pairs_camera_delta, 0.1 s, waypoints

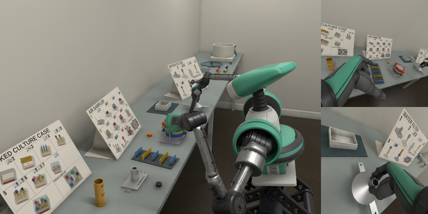R 259 -53 2195, 1 93 36, -42 -33 85, 16, tips 15 28 124, 24 59 125, 5 58 125, -10 42 57, -22 41 51. L 79 67 1232, 29 25 92, 94 12 -33, 68, tips 15 9 124, 15 -103 125, 6 -44 74, -10 -40 66, -21 -39 60. Base. Camera 828, -1 -93 -36

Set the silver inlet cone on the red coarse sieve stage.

R: position x=-5 y=-47 z=-33 grip=-14 thumb thumb_x=+3 thumb_y=+31 thumb_z=-13 index index_x=-3 index_y=-16 index_z=-7 middle middle_x=+0 middle_y=-15 middle_z=-8 ring ring_x=-1 ring_y=+0 ring_z=-1 little little_x=+1 little_y=-1 little_z=+0 | L: position x=+0 y=+0 z=-1 rotation rx=+0.1 ry=+0.2 rz=+0.0 grip=+1 thumb thumb_x=+0 thumb_y=+0 thumb_z=+0 index index_x=+0 index_y=+0 index_z=+0 middle middle_x=+0 middle_y=+0 middle_z=+0 ring ring_x=+0 ring_y=+0 ring_z=+0 little little_x=+0 little_y=+0 little_z=+0 | base forward=+0 left=+0 turn_left=+0.0
